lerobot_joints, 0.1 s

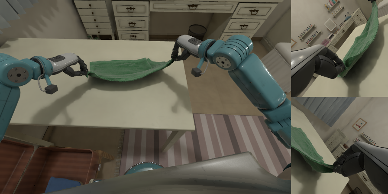R joints 33 44 -20 126 34 -62 24, 550 -205 937, 40 15 -90, 84 32 43, 0, tips 15 38 125, 21 50 126, 4 47 124. L joints 38 38 -22 115 49 -67 2, 554 184 902, 24 -15 -96, -79 55 -28, 0, tips 15 -50 120, 22 -54 124, 3 -52 123. Torso joints 240. Base. Head -10 58. Camera 164 -12 1279, 52 -9 -85, -17 -99 0
{"right_j1.pos": 33.3, "right_j2.pos": 43.7, "right_j3.pos": -20.4, "right_j4.pos": 126.4, "right_j5.pos": 33.7, "right_j6.pos": -62.5, "right_j7.pos": 23.7, "right_grip.pos": 0, "right_thumb_x.pos": 14.7, "right_thumb_y.pos": 38.2, "right_thumb_z.pos": 124.6, "right_index_x.pos": 21.4, "right_index_y.pos": 50.4, "right_index_z.pos": 125.7, "right_middle_x.pos": 3.7, "right_middle_y.pos": 46.6, "right_middle_z.pos": 123.8, "left_j1.pos": 38.4, "left_j2.pos": 37.9, "left_j3.pos": -21.7, "left_j4.pos": 115.5, "left_j5.pos": 48.8, "left_j6.pos": -67.5, "left_j7.pos": 2.3, "left_grip.pos": 0, "left_thumb_x.pos": 15.1, "left_thumb_y.pos": -49.8, "left_thumb_z.pos": 120.0, "left_index_x.pos": 21.7, "left_index_y.pos": -54.0, "left_index_z.pos": 124.4, "left_middle_x.pos": 3.4, "left_middle_y.pos": -52.0, "left_middle_z.pos": 123.2, "t1.pos": 240.0, "forward.pos": 0.0, "left.pos": 0.0, "turn_left.pos": 0.0, "pan.pos": -9.9, "tilt.pos": 58.0}

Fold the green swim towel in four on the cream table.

{"right_j1.pos": 34.0, "right_j2.pos": 43.9, "right_j3.pos": -19.7, "right_j4.pos": 128.0, "right_j5.pos": 33.8, "right_j6.pos": -63.6, "right_j7.pos": 24.4, "right_grip.pos": 0, "right_thumb_x.pos": 20.2, "right_thumb_y.pos": 78.0, "right_thumb_z.pos": 102.4, "right_index_x.pos": 17.8, "right_index_y.pos": 21.8, "right_index_z.pos": 109.9, "right_middle_x.pos": 5.4, "right_middle_y.pos": 36.4, "right_middle_z.pos": 117.5, "left_j1.pos": 37.0, "left_j2.pos": 38.5, "left_j3.pos": -19.3, "left_j4.pos": 119.1, "left_j5.pos": 47.2, "left_j6.pos": -66.8, "left_j7.pos": 5.4, "left_grip.pos": 0, "left_thumb_x.pos": 19.8, "left_thumb_y.pos": -74.7, "left_thumb_z.pos": 104.7, "left_index_x.pos": 19.2, "left_index_y.pos": -31.5, "left_index_z.pos": 112.5, "left_middle_x.pos": 4.9, "left_middle_y.pos": -43.8, "left_middle_z.pos": 119.0, "t1.pos": 240.0, "forward.pos": 0.1, "left.pos": 0.0, "turn_left.pos": 0.0, "pan.pos": -9.9, "tilt.pos": 57.9}
